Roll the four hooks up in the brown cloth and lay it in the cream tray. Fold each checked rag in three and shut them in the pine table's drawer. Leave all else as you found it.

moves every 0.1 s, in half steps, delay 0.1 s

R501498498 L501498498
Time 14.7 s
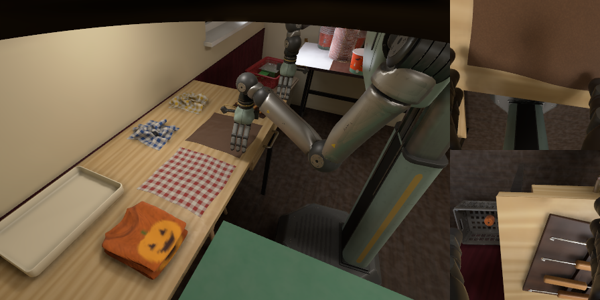C540 R579646547500600499466499406126t500425645i523574647m500574647r477574647e640546573 L519655454500600499535501594126t500576645i523426647m500426647r477426647e575624390

E510498
E534492
E567483
E599475
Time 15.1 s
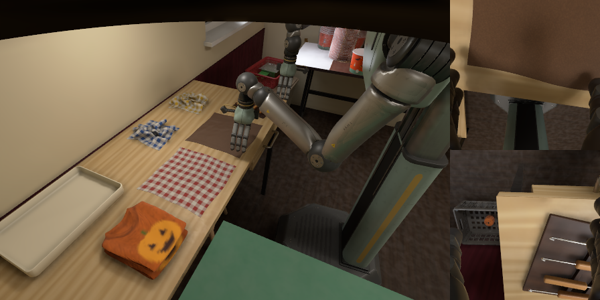C540 R579646547500600499466499406126t500425645i523574647m500574647r477574647e640546573 L519654454500600499535501594126t500576645i523426647m500426647r477426647e575623390

E620470
E628468
E619470
E595476
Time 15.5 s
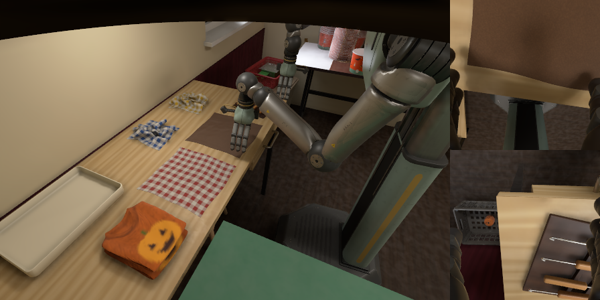C540 R579646547500600499466499406126t500425645i523574647m500574647r477574647e640546573 L519654454500600499535501594126t500576645i523426647m500426647r477426647e575623390

E559485
hold
hold
hold
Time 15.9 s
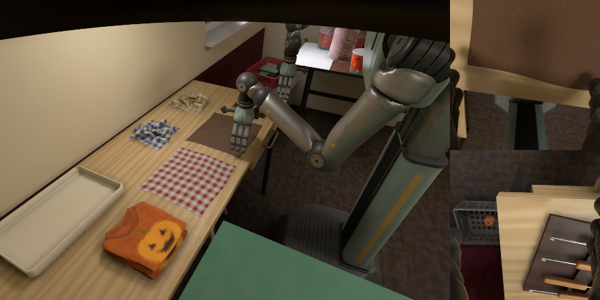C540 R579646547500600499466499406126t500425645i523574647m500574647r477574647e640546573 L519654454500600499535501594126t500576645i523426647m500426647r477426647e575623390

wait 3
E501500
E514497
E539491
E572483
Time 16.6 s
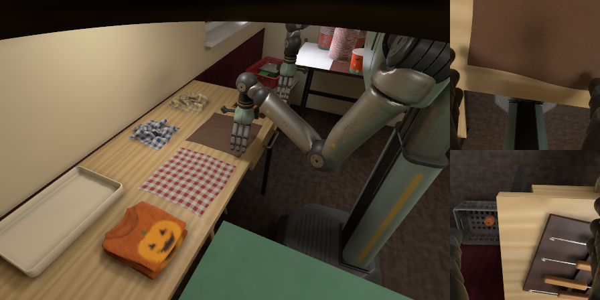C540 R579646547500600499466499406126t500425645i523574647m500574647r477574647e640546573 L519654454500600499535501594126t500576645i523426647m500426647r477426647e575623390

E604476
E627471
E642468
E643467
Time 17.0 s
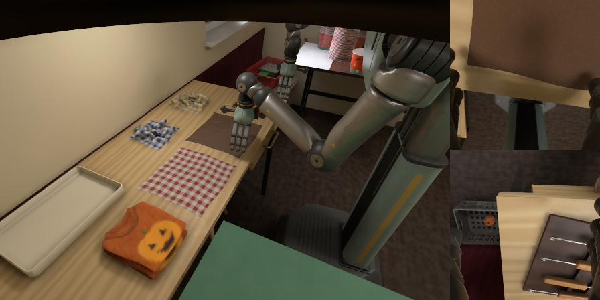C540 R579646547500600499466499406126t500425645i523574647m500574647r477574647e640546573 L519654454500600499535501594126t500576645i523426647m500426647r477426647e575623390

E631470
E609475
E578482
hold
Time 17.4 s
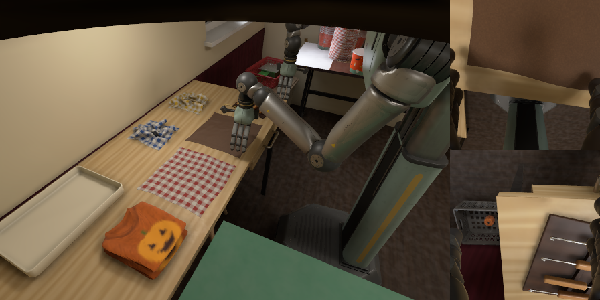C540 R579646547500600499466499406126t500425645i523574647m500574647r477574647e640546573 L519654454500600499535501594126t500576645i523426647m500426647r477426647e575623390

hold
hold
hold
hold
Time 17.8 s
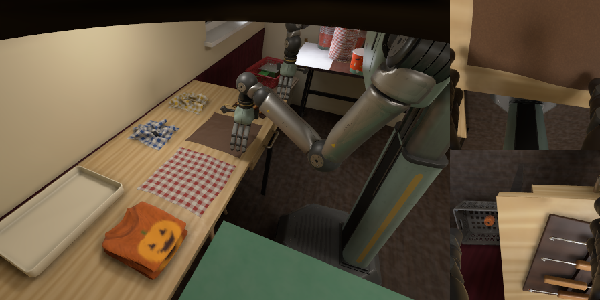C540 R579646547500600499466499406126t500425645i523574647m500574647r477574647e640546573 L519654454500600499535501594126t500576645i523426647m500426647r477426647e575623390

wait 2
E497500
E486500
E467500
E444500
E419500
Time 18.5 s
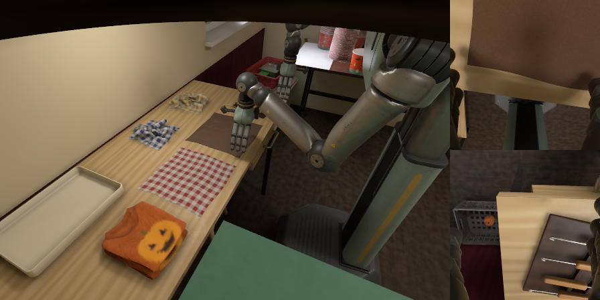C540 R579646547500600499466499406126t500425645i523574647m500574647r477574647e640546573 L519654454500600499535501594126t500576645i523426647m500426647r477426647e575623390

E396500
E376500
E358500
E342500
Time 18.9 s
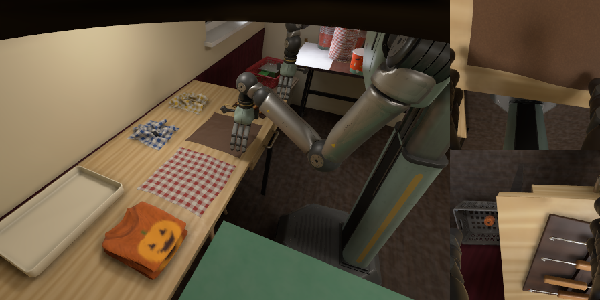C540 R579646547500600499466499406126t500425645i523574647m500574647r477574647e640546573 L519654454500600499535501594126t500576645i523426647m500426647r477426647e575623390

E331500
E322500
E318500
E320500
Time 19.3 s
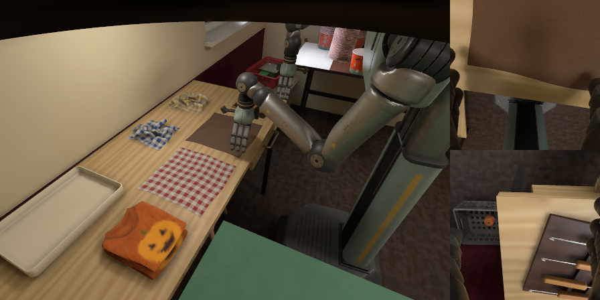C540 R579646547500600499466499406126t500425645i523574647m500574647r477574647e640546573 L519654454500600499535501594126t500576645i523426647m500426647r477426647e575623390

E325500
E333500
E345500
E360500
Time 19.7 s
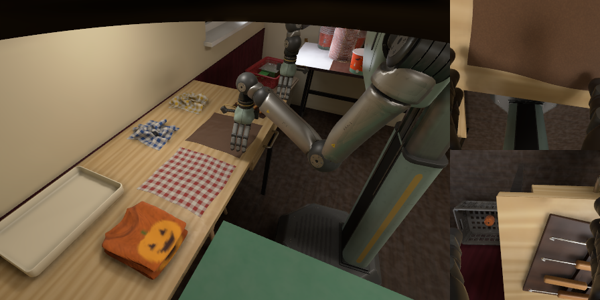C540 R579646547500600499466499406126t500425645i523574647m500574647r477574647e640546573 L519654454500600499535501594126t500576645i523426647m500426647r477426647e575623390

E378500
E399500
E423500
E448500
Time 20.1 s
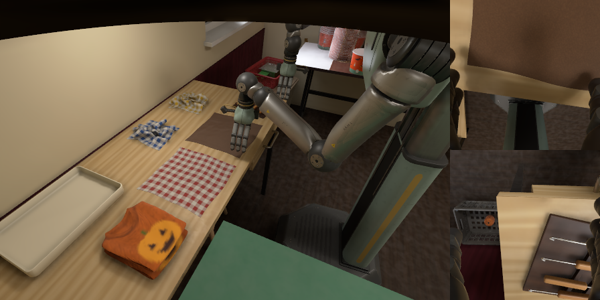C540 R579646547500600499466499406126t500425645i523574647m500574647r477574647e640546573 L519654454500600499535501594126t500576645i523426647m500426647r477426647e575623390

hold
hold
hold
hold
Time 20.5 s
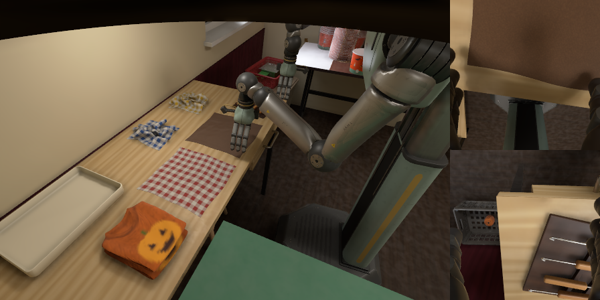C540 R579646547500600499466499406126t500425645i523574647m500574647r477574647e640546573 L519654454500600499535501594126t500576645i523426647m500426647r477426647e575623390

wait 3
E505501
E522506
E551515
E584524
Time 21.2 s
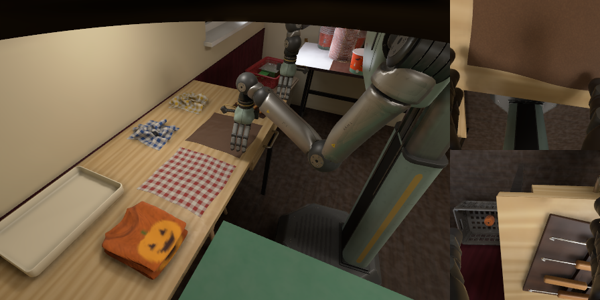C540 R579646547500600499466499406126t500425645i523574647m500574647r477574647e640546573 L519654454500600499535501594126t500576645i523426647m500426647r477426647e575623390

E614532
E636539
E648542
E647542
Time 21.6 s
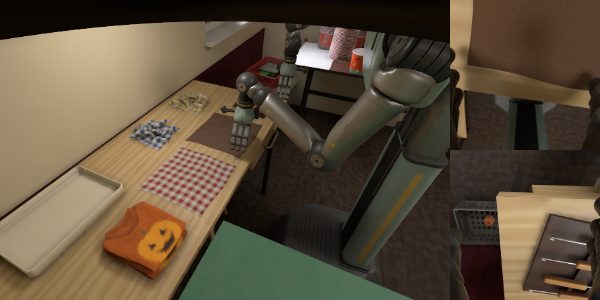C540 R579646547500600499466499406126t500425645i523574647m500574647r477574647e640546573 L519654454500600499535501594126t500576645i523426647m500426647r477426647e575623390

E636539
E612532
E581523
hold
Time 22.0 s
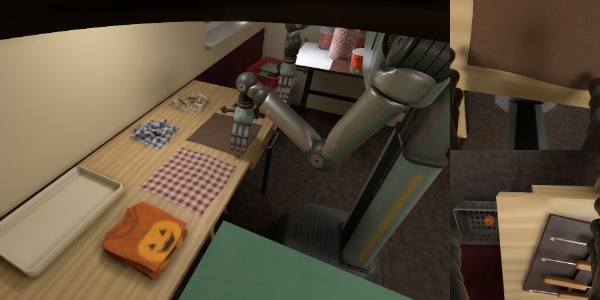C540 R579646547500600499466499406126t500425645i523574647m500574647r477574647e640546573 L519654454500600499535501594126t500576645i523426647m500426647r477426647e575623390

hold
hold
hold
hold
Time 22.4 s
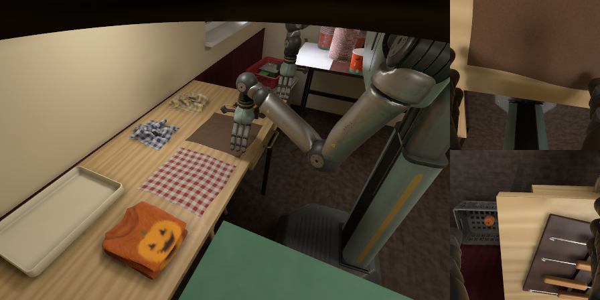C540 R579646547500600499466499406126t500425645i523574647m500574647r477574647e640546573 L519654454500600499535501594126t500576645i523426647m500426647r477426647e575623390

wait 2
B502500499
B510502495
B523505489
B536508482
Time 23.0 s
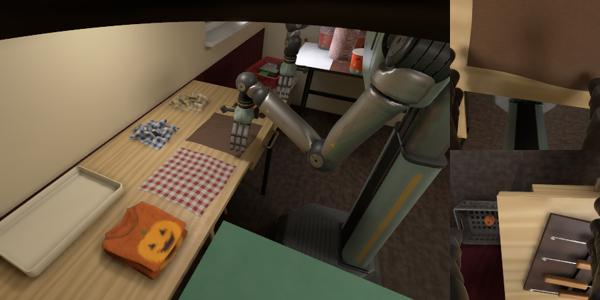C540 R578646548499600499465499406126t500425645i523574647m500574647r477574647e640546573 L518654455500600499535501594126t500576645i523426647m500426647r477426647e574623391

B544509478
B545510478
B540509481
B531506485
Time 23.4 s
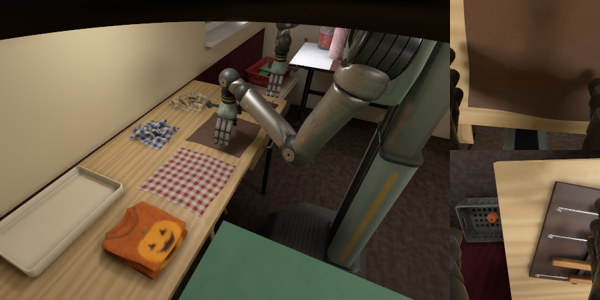C540 R567647554500600499460499408126t500425645i523574647m500574647r477574647e630546575 L501655464500600499541501591126t500576645i523426647m500426647r477426647e554623397

L510494494 B518503491
hold
hold
hold
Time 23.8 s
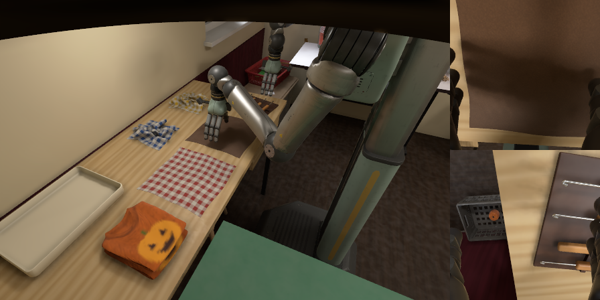C540 R562647557500600499457499410126t500425645i523574647m500574647r477574647e627546577 L494655470500600499543501590126t500576645i523426647m500426647r477426647e544624401

hold
hold
hold
hold
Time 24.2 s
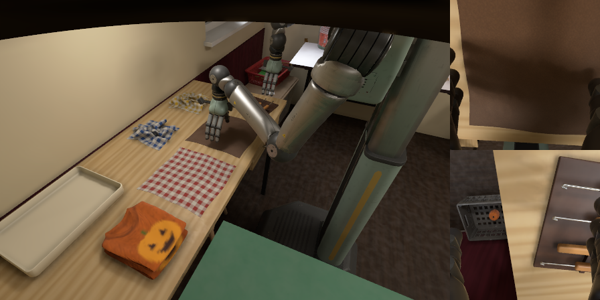C540 R563646557500600499457499410126t500425645i523574647m500574647r477574647e627546577 L495655469500600499543501590126t500576645i523426647m500426647r477426647e545623401

hold
hold
hold
R495498487500488500500t500501500 L495494496501500502500t500499500i500501500m500501500r500501500
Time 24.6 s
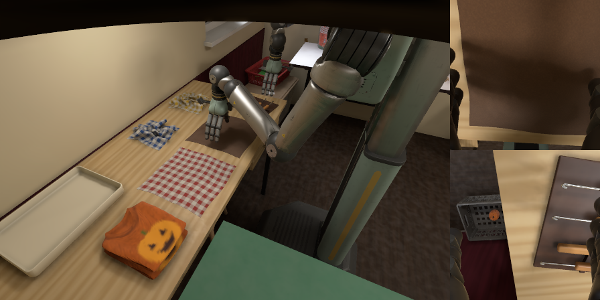C540 R563646557500600499457499410126t500425645i523574647m500574647r477574647e627546577 L495654469500600499543501590126t500576645i523426647m500426647r477426647e545624401

R490498478500474500500t500506502i500497501m500497501r500497501 L493488492502500503500t500493502i500504501m500504501r500504501
R488498472500468500500t500501500i500499500m500499500r500499500 L492486491502500503500t500499500i500501500m500501500r500501500
R488498472500470500500t500503500i500496500m500496500r500496500 L493488492502500503500t500496500i500504500m500504500r500504500
R488500475500470500500t500503499i500496499m500496499r500496499 L493488492503500505500t500497499i500504499m500504499r500504499
